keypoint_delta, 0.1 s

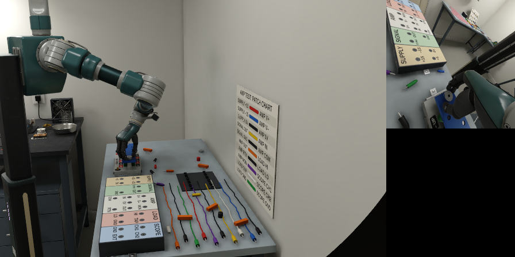R -282 538 1574, 1 100 0, -68 1 -74, 30, tips 15 24 124, 23 69 125, 6 69 125, -10 40 66, -22 39 60. Base. Camera 627, 0 26 97, 100 1 0

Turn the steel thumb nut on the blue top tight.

R500500500496501497504501502t500500500i500500500m500500500r500500500l500500500 B500500500
